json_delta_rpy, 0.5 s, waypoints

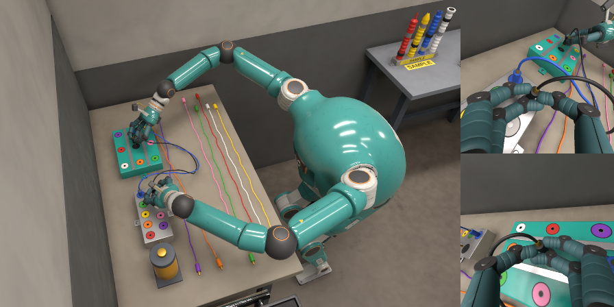R 727 -307 80, 70 39 -59, 27 -92 -29, 0, tips 0 -7 129, 12 15 132, -12 -3 127. L 699 -65 79, 28 -80 -53, -81 -50 30, 0, tips 0 7 129, 12 -15 132, -12 3 127. Base. Camera 708 741 1162, -22 -61 -76, -94 33 0

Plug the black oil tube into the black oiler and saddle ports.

{"right": {"position": {"x": 0.3, "y": -0.2, "z": -1.8}, "thumb": {"thumb_x": 0.0, "thumb_y": 20.7, "thumb_z": -18.1}, "index": {"index_x": 0.0, "index_y": -26.3, "index_z": -15.3}, "middle": {"middle_x": 0.0, "middle_y": -10.8, "middle_z": -9.1}}, "left": {"position": {"x": -0.7, "y": 0.4, "z": -2.0}, "rotation": {"roll": 0.1, "pitch": 0.0, "yaw": -0.1}, "thumb": {"thumb_x": 0.0, "thumb_y": -13.5, "thumb_z": -8.5}, "index": {"index_x": 0.0, "index_y": 23.0, "index_z": -15.0}, "middle": {"middle_x": 0.0, "middle_y": 5.5, "middle_z": -5.0}}, "base": {"forward": -0.1, "left": -0.1, "turn_left": 0.0}}
